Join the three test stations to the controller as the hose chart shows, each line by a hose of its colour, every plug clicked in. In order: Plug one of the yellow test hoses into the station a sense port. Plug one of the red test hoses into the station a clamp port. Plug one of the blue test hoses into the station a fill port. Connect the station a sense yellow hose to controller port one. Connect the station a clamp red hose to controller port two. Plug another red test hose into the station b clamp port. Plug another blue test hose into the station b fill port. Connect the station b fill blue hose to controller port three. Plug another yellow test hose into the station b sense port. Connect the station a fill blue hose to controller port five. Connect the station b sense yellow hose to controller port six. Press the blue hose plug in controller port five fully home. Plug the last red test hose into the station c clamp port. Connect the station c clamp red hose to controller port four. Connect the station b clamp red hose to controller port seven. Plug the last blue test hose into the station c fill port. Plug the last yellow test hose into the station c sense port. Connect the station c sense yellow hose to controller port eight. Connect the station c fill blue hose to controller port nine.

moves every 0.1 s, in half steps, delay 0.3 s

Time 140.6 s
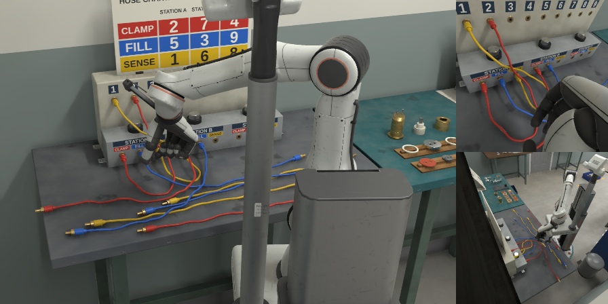C529 R453701592461592496541521589012t524543654i525590657m509562606r486557594l470556584e559603524

R450506406508464501500
R446512411508464501500
R442534434507466502500
R435558453508466503500
R431574467508466503500
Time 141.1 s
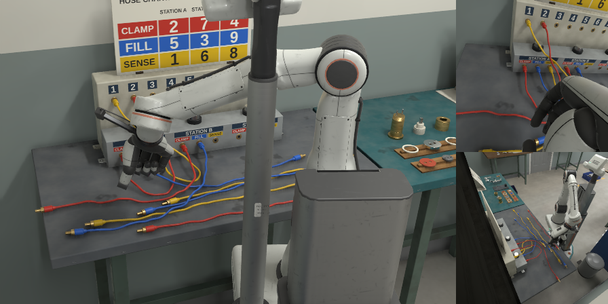C529 R440702566466594493511511599012t524543654i525590657m509562606r486557594l470556584e559603525

R432576474508466503500
R445562479507472505500
R463544485504480505500
R482522492501490504500
R495506497501496504500
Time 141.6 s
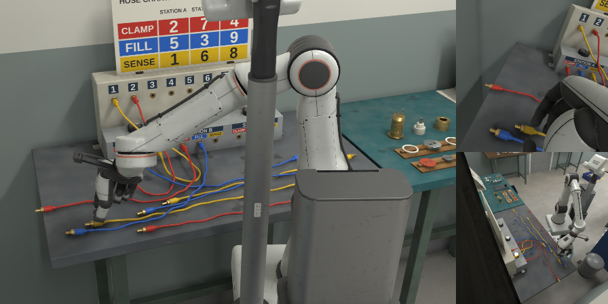C529 R422717553468594492481502598012t524543654i525590657m509562606r486557594l470556584e543604525

hold
R501500502
hold
R500502503t500501500
R491508508500504500500t500504499i500497499m500500499r500500499
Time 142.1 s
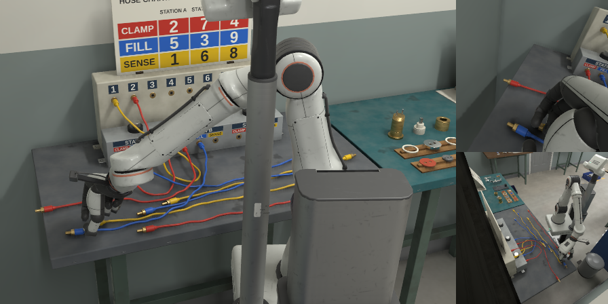C529 R417723551467594491471499596012t524543654i525590657m509562606r486557594l470556584e537605525

R483516514500506500500t500503500i500498500m500499500r501500500
R482524516500506500500t500503499i500497499m500500499r500500499
R486526512500504500500t501506498i501494497m500500496r500501496l500500497
R494524505t500499500i500499500m500501500r499500500l500500501
R500520503t500502499i500496499m500500499r500500499l500500499
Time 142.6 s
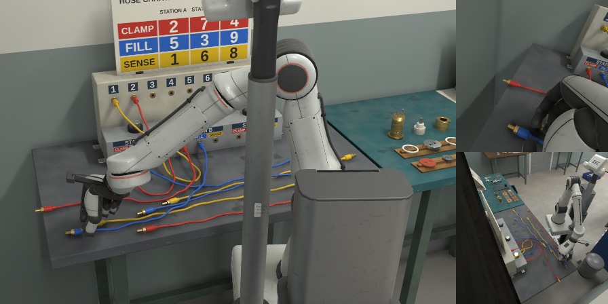C529 R415725553467594492473499596008t524545654i525588656m509562605r486557594l470556584e533606526

R503516500t500499502i500500502m500500503r500500503l500500502
R501510502t500502500i500498499m500500501r500500501l501500500
R501508502t501508498i501493497m500500498r500500497l501501498
R503510500t501513495i502488495m500500495l501501496
R503508500t500508497i501492497r500500496
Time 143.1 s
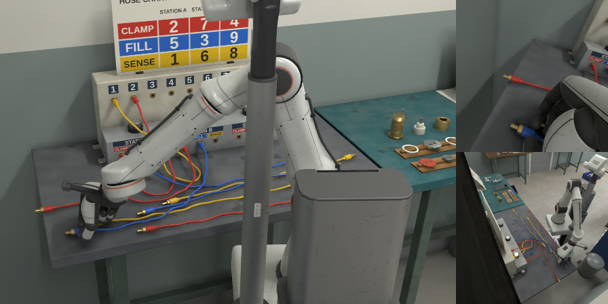C529 R413732554467594492475499597003t525548653i526584655m509561603r486557592l469556583e527608526

Rt500504499i501496499m500500495r500500496l501501497
Rt500508497i501492497m500500496r500500496l501501497
Rt501514494i502487493m500500496r500501496l500501497
Ri502486493m500500496r500501496l500501497
Rt502515494i503486493m500500496r500501496l500501497
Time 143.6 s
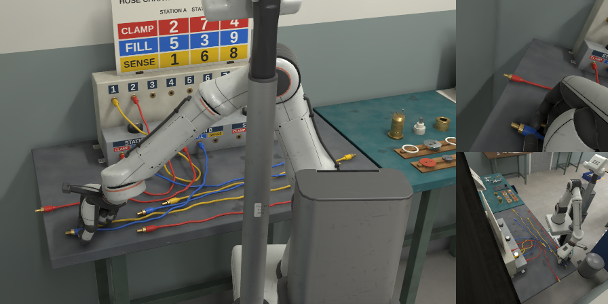C529 R413733554467594492475499597000t525551653i526582655m509562599r486557588l470557580e526608526

Rm500501496r499501496l500501497
Rm500501497l500501497
Rm500502498r499502498
hold
hold
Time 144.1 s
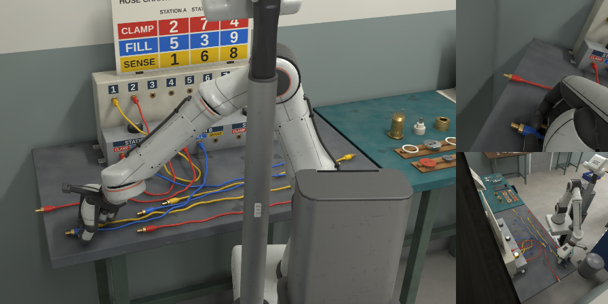C529 R413733554467594492475499597000t525552653i527581655m509562592r486559582l469559575e526608526

R503500500m500500499r500501499
R503494500
R501480502
R505462503500502500500t501510496i501489495m500501499r500501499l500500499
R515444505497508500500t501508497i500492497
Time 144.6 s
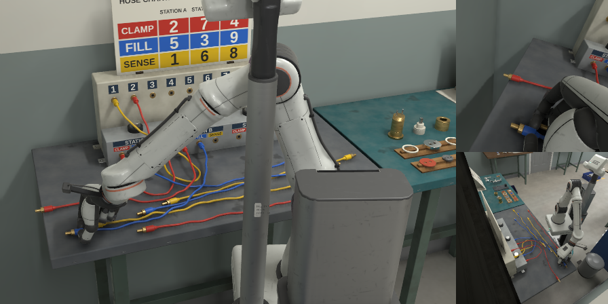C529 R413733554467594492475499597000t525552653i527581655m509564590r485560580l469559573e527608526

R526432509492516499500t501505498i500494498
R541424517487524498500t501507497i501492496
R552424521486530496500t502509496i502490495
R557424522485534498500t501511495i502489494
R555428526483534499500t502513494i503487493m500499501
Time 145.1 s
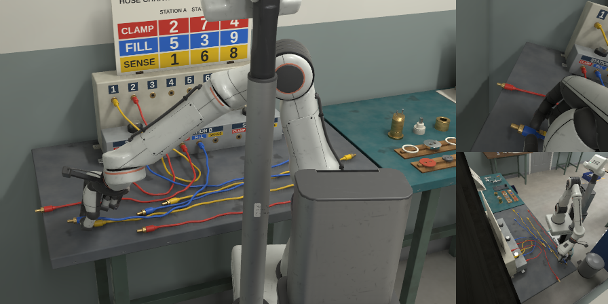C529 R416722555466594492481502598001t525551654i526582656m509565588r486561579l468559572e535606526

R549442544483534499500t502515493i503486492
R544460562483532499500i503485492
R539472581483534499500t502516493i502484492
R536478590483534502500
R535484592484534503500
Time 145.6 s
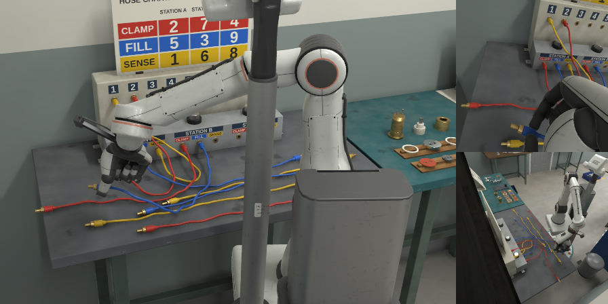C529 R429703563463592489511516598000t525552653i527581655m509564589r486561579l468559572e550603526

R535484592487534503500
R535482592488534505500
R536482590487534506500
R536482590488534508500
R536484590488536508500
